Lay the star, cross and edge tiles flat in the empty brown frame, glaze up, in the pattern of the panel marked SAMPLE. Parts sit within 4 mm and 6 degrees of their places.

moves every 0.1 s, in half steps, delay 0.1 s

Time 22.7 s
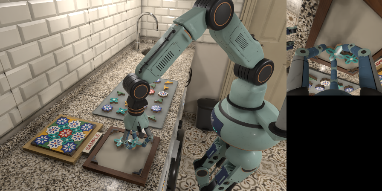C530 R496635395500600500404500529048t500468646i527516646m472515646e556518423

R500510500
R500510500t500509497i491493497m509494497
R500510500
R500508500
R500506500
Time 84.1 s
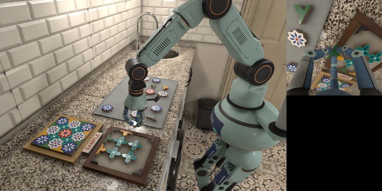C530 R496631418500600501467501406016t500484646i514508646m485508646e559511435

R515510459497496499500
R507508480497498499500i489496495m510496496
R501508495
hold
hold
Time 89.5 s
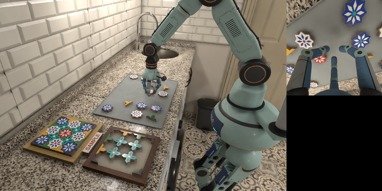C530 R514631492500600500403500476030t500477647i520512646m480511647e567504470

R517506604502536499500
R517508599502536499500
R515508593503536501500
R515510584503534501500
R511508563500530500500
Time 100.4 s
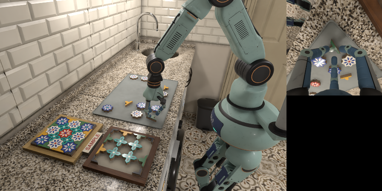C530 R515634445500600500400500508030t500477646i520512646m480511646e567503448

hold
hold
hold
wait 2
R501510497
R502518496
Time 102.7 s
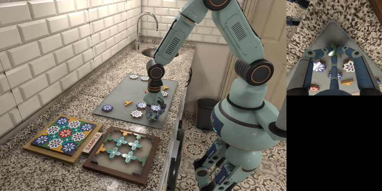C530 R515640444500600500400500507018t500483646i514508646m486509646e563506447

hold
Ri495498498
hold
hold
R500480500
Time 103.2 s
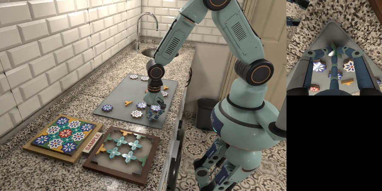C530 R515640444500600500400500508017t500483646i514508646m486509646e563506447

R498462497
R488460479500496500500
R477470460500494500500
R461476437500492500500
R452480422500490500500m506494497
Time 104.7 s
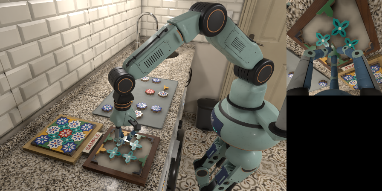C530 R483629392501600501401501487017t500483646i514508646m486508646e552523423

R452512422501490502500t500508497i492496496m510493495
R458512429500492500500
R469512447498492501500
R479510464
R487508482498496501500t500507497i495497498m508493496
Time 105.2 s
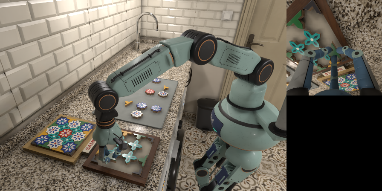C530 R472633373501600501402501479016t500483646i513508645m486508646e545543412

R494508494t500505497i496498498m506494496
hold
hold
hold
hold
hold
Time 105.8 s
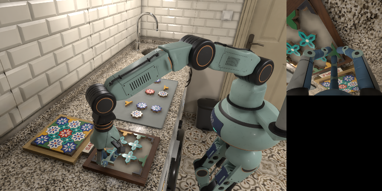C530 R471634372501600500403501478017t500483646i514508645m486508646e544547411

R500502500
R497506502500498500500
R497508502
R498510501500498500500
R500510500
R501512502i497497499
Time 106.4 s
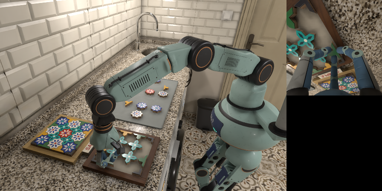C530 R470636372501600500403501476017t500483646i514508645m486508646e544548411

R500512500
R500510500
R500508500
hold
hold
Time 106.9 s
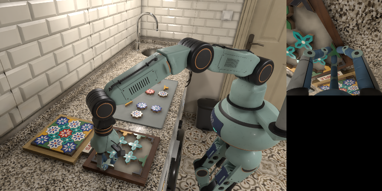C530 R470638372501600500403501476017t500483646i514508646m486508646e543550411

hold
R499500498t500503499i498499499m503497499
Rt500500501i499500500m501500500
R499500498t500498500i502501500m498501500
R498500497t500497499i503502500m498501499
R500500496t500498499
R500500496
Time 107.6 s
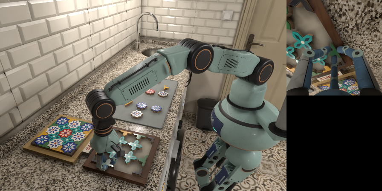C530 R470638372501600500403501476021t500480646i515508646m484509646e543550410

Ri502501500m498501500
Rt500499501m498502501
Ri502501501
hold
Rm499500500
Ri501501500m499500500
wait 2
R500484500t500499500i501501500m499501500
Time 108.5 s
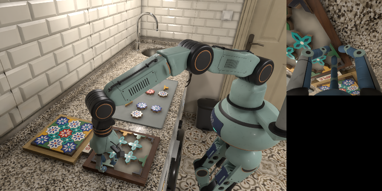C530 R470638371501600500403501476027t500478647i519510646m481511646e543551410

R500470504500502500500
R504472526500508500500
R505486553500516500500
R506490582500522500500
R510490603500526500500
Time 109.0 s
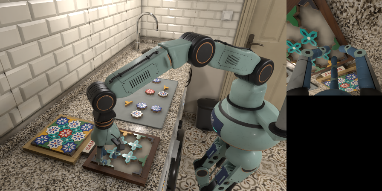C530 R471634377500600500402501482030t500477647i520511646m480512646e544544413

R512490611500526500500
R512492611500526500500
R512494611502526499500
R511496610502526499500
R510498612500526500500
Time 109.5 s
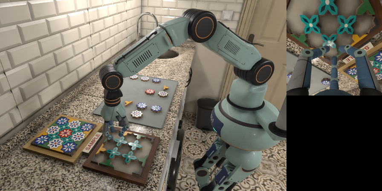C530 R474631406500600500400500507030t500477647i520511646m480512646e547528429

R512498611500528500500
R512500611502528499500
R512502611502526499500
R511502610502526499500
R511504610502526499500
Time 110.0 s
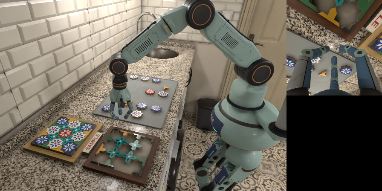C530 R478631436500600500405500532030t500477647i520511646m480512646e549520444

R511506614500526500500
R512508611500526500500
R510508601502526499500
R512510591502526499500
R507510568503522501500
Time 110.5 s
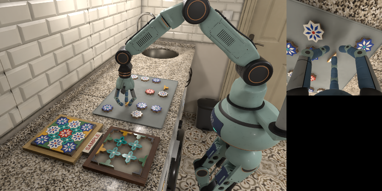C530 R481633466501600500416501554030t500477647i520511646m480512646e550519458

R504508546503516501500
R502508522500510500500
R501508506
hold
hold
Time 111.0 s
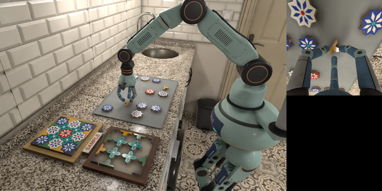C530 R482635477501600500424501565030t500477647i520511646m480512646e550520464

hold
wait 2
R499508498
R499518498
R499524498
R499522498
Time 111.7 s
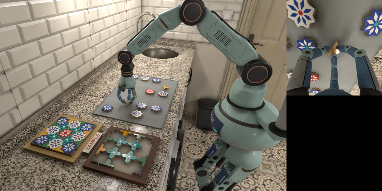C530 R482638476501600500424501564030t500477647i520511646m480512646e549521463

R500512500
hold
hold
hold
Rt500505500i496498500m504498500
hold
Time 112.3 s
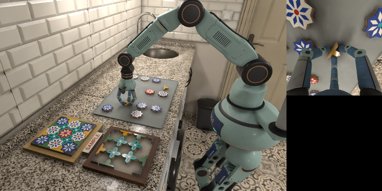C530 R482640476501600500424501564029t500477647i520511646m480512646e548523464

Rt500505500i496498500m504497500
Rt500505500i496498500m504497500
Ri496498500m504497500
Rt500502498i497498498m504498498
R500498500t500505497i493496496m508496496
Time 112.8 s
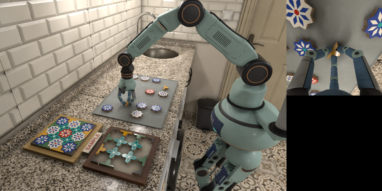C530 R482640476501600500424501564018t500484647i515509647m485508647e548523464

R500482500t500508496i490494494m510495494
R501464495t500507497
R507460477500496500500
R516468451500492500500
R521474425500490500500
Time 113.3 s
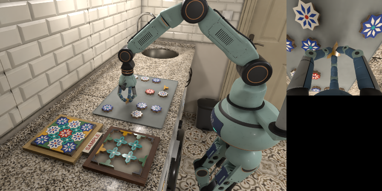C530 R483634473500600500422500563016t500485646i515508646m486508646e550519462

R527480408500488500500
R532486400500486500500
R532492400499488498500
R531494398499488498500
R529496399500488500500
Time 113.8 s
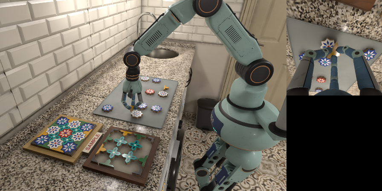C530 R491629448500600500416500554016t500485646i515508646m486508646e556511450

R531498398500486500500
R531500398499486498500
R531502398499488498500
R530504401498488501500
R531506398498486501500i490496495
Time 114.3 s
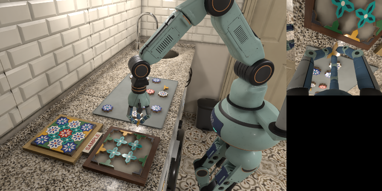C530 R499629420500600501410500543016t500485646i515508646m486508646e560509438

R530508401499488498500
R528512409499488498500
R525514420500488500500
R519512438498490501500
R512510458497492499500
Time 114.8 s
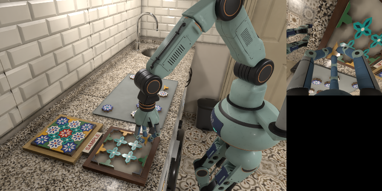C530 R506632396500600501405500532016t500485646i514508646m486508646e563511425

R507508480
R502508492
hold
R498502501
hold
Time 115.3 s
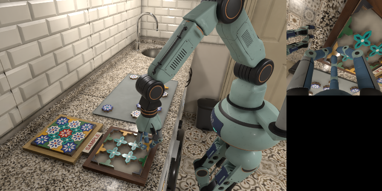C530 R507634391501600500405501530016t500485646i514508646m486508646e562512422

hold
R500500500500498500500
hold
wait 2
R502500499
R503502498
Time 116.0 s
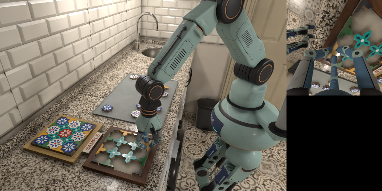C530 R507634392501600500404501529016t500485646i514508646m486508646e562512422

R502506499
R502508499
R500508500
R500508500
R500510500
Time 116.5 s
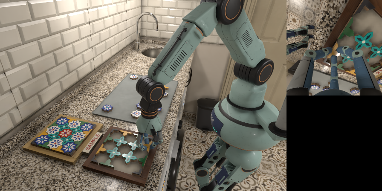C530 R508636391501600500404501529016t500485646i514508646m486508646e562513422

R500510500
R500508500
R500508500
hold
Ri490497496
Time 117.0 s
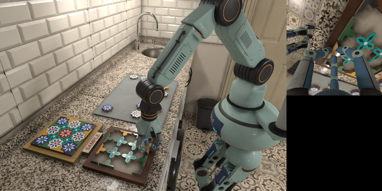C530 R508638391501600500404501529016t500485646i514508646m486508646e561514421

hold
hold
Rt500503499i495498498m505498498
R502500499t500499500i500499500m501500500
R504500500t500498500i502501500m498501500
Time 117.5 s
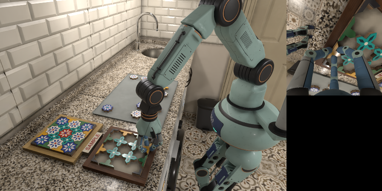C530 R508638391501600500404501529017t500485646i514509646m485508646e561514421

Rt500496500i503502500m497502500
R503500498
R503500498
Rt500498500
Rt500498500i501500500m499501500
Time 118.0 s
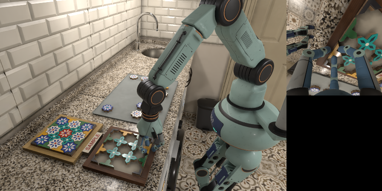C530 R509638391501600500404501529024t500481646i518510646m482510646e561514421

Rt500498500
hold
Ri501501500
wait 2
R500484500t500498500i501501500m499501500
R502470503500502500500
R505474525500506500500
R511488549500512500500
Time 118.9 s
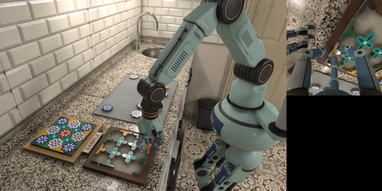C530 R509635391501600500404501530029t500477646i519512646m481511646e563512422

R515492577500518500500
R521492595500520500500
R523492602500520500500
R523494602502518499500
R522496605502520499500
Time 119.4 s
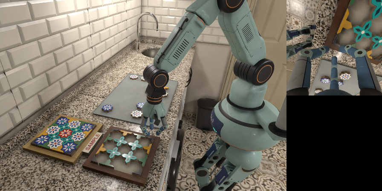C530 R514632412500600499410501544030t500477646i520512646m480512646e567505433

R522496605502520499500
R522496605502520499500
R522496605502520499500
R523498607502520499500
R523498607501520502500
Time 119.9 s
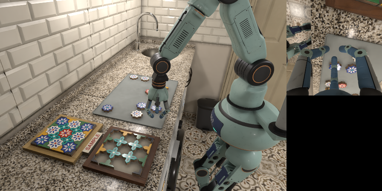C530 R520631440501600500420501560030t500477646i520512646m480512646e571499446

R524500604501520502500
R524500604502520499500
R522502605502520499500
R521502603502520499500
R521502603502520499500
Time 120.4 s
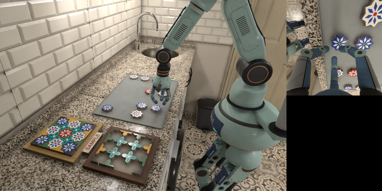C530 R527631468500600499433501574030t500477646i520512646m480512646e575497459

R521502603502520499500
R522504605502520499500
R524506604502520499500
R524506604502520499500
R522506605503520501500
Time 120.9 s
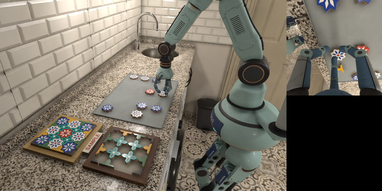C530 R533632496501600499448501585030t500477646i520512646m480512646e576499472

R520508597503520501500
R519510584502518499500
R514508564502516499500
R509506543502514499500
R505508520
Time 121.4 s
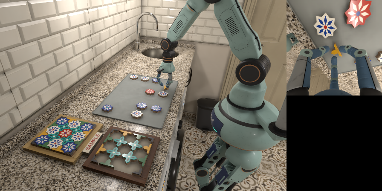C530 R539634520501600499463501593030t500477646i520512646m480512646e577503484

R501508506
R498504501
hold
hold
hold
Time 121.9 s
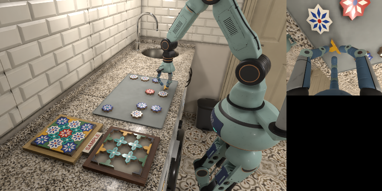C530 R539635523501600500466500594030t500477646i520512646m480512646e576504486

hold
R501510497
R501518495
R500524496
R499522498
R500514500
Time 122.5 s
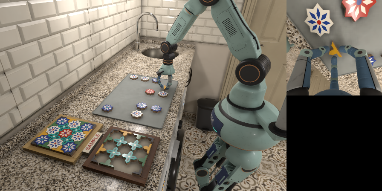C530 R539639522501600500466500594030t500477646i520512646m480512646e575505487

hold
hold
hold
Rt500509500i497498500m504498500
hold
Rt500504500i497498500m504498500
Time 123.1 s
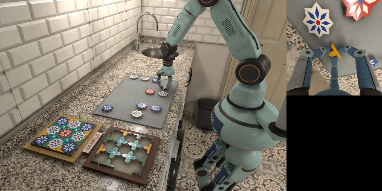C530 R539640522501600500466500594025t500481646i519511646m482511646e574506488

Rt500503500i497498500m504497500
Rt500499500i497498500m499500500
Ri497498500
Rt500501500i499499500m503498499
Rt500505498i496497497m508495497
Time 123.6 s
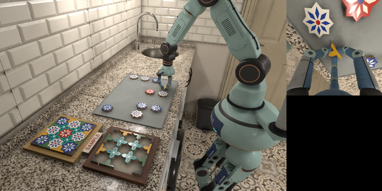C530 R539640522501600500466500594020t500483646i515509646m483510647e574506488

Rt500506498i495497497
Rt500505498i496498498m506496498
Rt500505498i495498498m506496497
Rt500506497m507495496
Ri494497497
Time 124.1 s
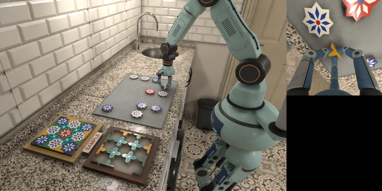C530 R539640522501600500466500594017t500484646i514508646m485510647e574506488

hold
Rt500505498
R500496500
R500480500
R500464496
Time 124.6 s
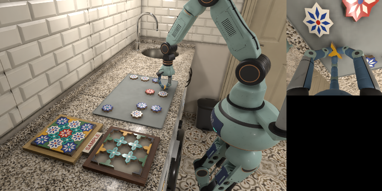C530 R539640522501600500466500594017t500485646i514508645m485510646e574506488

R492462475500492500500
R482470450500484500500
R474478425500478500500
R469482404500474500500
R467488396498474501500
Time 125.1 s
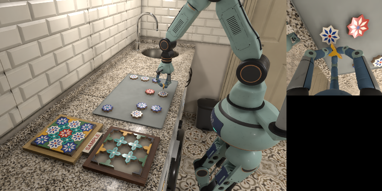C530 R535631510501600501455500589017t500485646i514508645m485510646e577501479

R465492393498474501500t500506497m508493496
R464496396497474499500t500507497i493496497m509493495
R464496396499472498500t500508496i492496496m510492494
R463496394500472500500
R466496395498474501500
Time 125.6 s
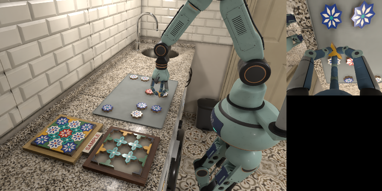C530 R525629481501600501434500575016t500485646i513508645m485509646e575498465

R465498397498474501500
R464498396498474501500
R466500395497472499500
R464500396497472499500
R465500397498474501500
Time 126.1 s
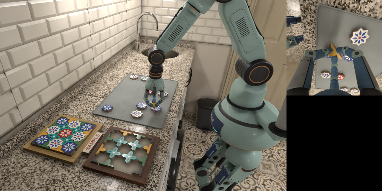C530 R516629453501600501417501556016t500485646i513508645m485509646e571499453

R466500395498474501500
R466500395498474501500
R464502396498474501500t500507497i494496497m509493495
R465502397498474501500t500508497i493496497m510492495
R466502395500472500500t500507497i495497498m509493496
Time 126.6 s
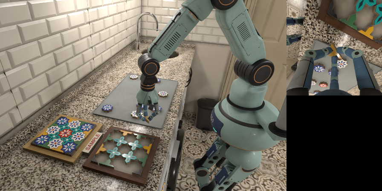C530 R506629425500600501406500534016t500485646i513508645m485509646e566504440

R466502395500472500500i494496497m510493495
R465504393497472499500t500506497i496498498m507494496
R464504396497474499500
R465504397498474501500m508494496
R468506398498474501500m507494496
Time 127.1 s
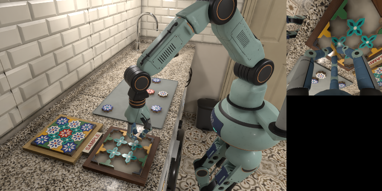C530 R496630397501600501400501509017t500485646i514508646m485509646e559514426

R467506396498472501500
R468508405498474501500
R472510417498474501500t500507497i494496497m509493495
R479510436498478501500m509492495
R485510455500482500500t501508497i493496497m510492495
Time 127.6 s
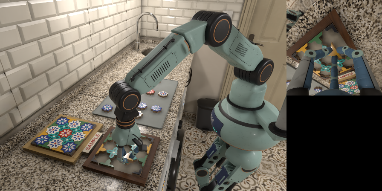C530 R488632372501600501401501484016t500485646i514508646m485509646e553528413

R492510479t501507497i494497497m509493495
R499508494t501506497i496498498m507494496
R500504500498500501500
hold
hold
